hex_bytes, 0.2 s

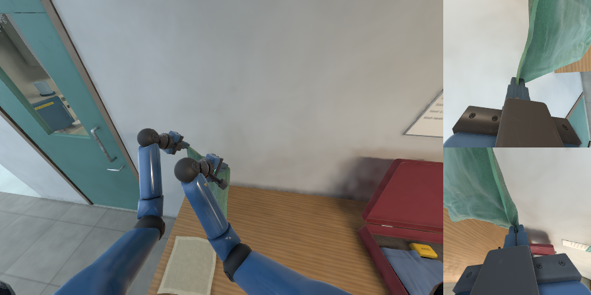R 10 454 450, 50 58 64, 36 -81 46, 6. L -181 456 602, 41 64 65, -48 76 -44, 4. Base. Head 0 38. Camera 1019, 0 61 79, 100 0 0

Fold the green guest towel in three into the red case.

8057FC803800800800EF47F87FD7FF800800800FAE80E740762800800
